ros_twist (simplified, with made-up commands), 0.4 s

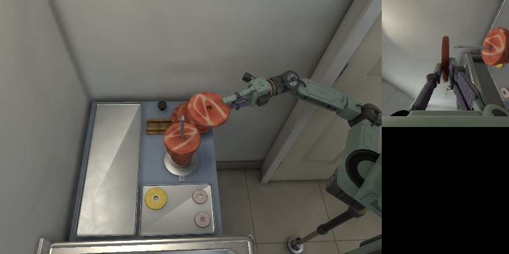R 664 56 336, 36 93 8, 4 7 -100, 15. Base. Camera 388 591 1089, 33 -43 -84, -75 -66 4

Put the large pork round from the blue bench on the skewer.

twist: {linear: {x: 0.104, y: 0.119, z: -0.003}, angular: {x: -0.12, y: 0.07, z: -0.03}}
gripper: {position: 0.012}
cmd_vel: {linear: {x: 0.000, y: 0.000}, angular: {z: 0.000}}
